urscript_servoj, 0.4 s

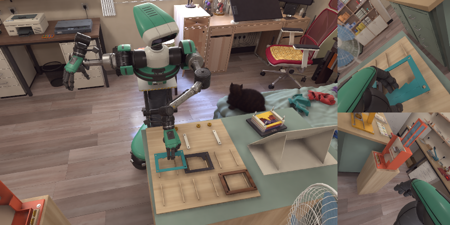R joints 135 102 -74 128 -100 116 -126, 327 -450 308, 0 0 -100, 76 -65 0, 96, tips 15 -12 123, 21 106 124, 4 106 125, -13 107 122, -28 104 102. L joints 100 6 -94 60 57 -69 67, 681 -33 61, 1 0 -100, -100 -9 -1, 28, tips 14 -26 124, 24 -71 126, 7 -68 125, -10 -41 57, -22 -41 52. Torso joints 191. Base. Camera 1336 -154 925, -74 13 -66, 18 98 0
servoj([2.3503, 1.7720, -1.2853, 2.2266, -1.7529, 2.0193, -2.2006]) # right
rq_move(0) # right
set_thumb([0.015, -0.012, 0.123]) # right
set_index([0.021, 0.106, 0.124]) # right
set_middle([0.004, 0.106, 0.125]) # right
set_ring([-0.013, 0.107, 0.122]) # right
set_little([-0.028, 0.104, 0.102]) # right
servoj([1.7418, 0.0983, -1.6357, 1.0436, 0.9869, -1.1993, 1.1745]) # left
rq_move(181) # left
set_thumb([0.014, -0.026, 0.124]) # left
set_index([0.024, -0.071, 0.126]) # left
set_middle([0.007, -0.068, 0.125]) # left
set_ring([-0.010, -0.041, 0.057]) # left
set_little([-0.022, -0.041, 0.052]) # left
set_torso([0.191])
set_base([0.000, 0.000, 0.0000])

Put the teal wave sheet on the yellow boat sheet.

servoj([2.3511, 1.7726, -1.2839, 2.2260, -1.7527, 2.0202, -2.2020]) # right
servoj([1.8255, 0.4925, -1.6531, 1.4808, 1.0202, -1.2623, 1.2207]) # left
rq_move(219) # left
set_thumb([0.016, -0.037, 0.122]) # left
set_index([0.023, -0.064, 0.124]) # left
set_middle([0.006, -0.064, 0.124]) # left
set_ring([-0.010, -0.043, 0.056]) # left
set_little([-0.022, -0.042, 0.050]) # left
